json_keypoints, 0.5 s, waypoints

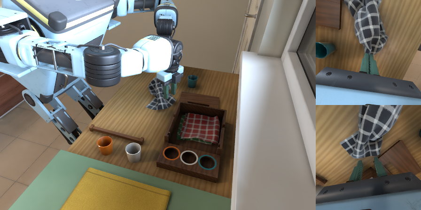R 487 71 67, 1 1 -100, 36 93 1, 34. L 382 234 76, 4 -14 -99, -99 -13 -2, 2. Base. Camera 767 -633 605, -34 71 -62, 90 43 0
{"right": {"points": [486.1, 69.8, 187.3, 477.0, 46.1, 67.0, 496.6, 96.0, 67.6]}, "left": {"points": [377.0, 251.5, 194.8, 370.9, 233.0, 75.9, 392.5, 235.7, 76.3]}, "base": [0.0, 0.0, 0.000]}

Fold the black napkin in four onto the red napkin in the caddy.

{"right": {"points": [489.4, 75.1, 184.4, 482.2, 51.2, 64.0, 498.7, 102.2, 64.9]}, "left": {"points": [376.9, 251.5, 194.9, 371.2, 233.0, 76.0, 392.0, 235.7, 76.4]}}
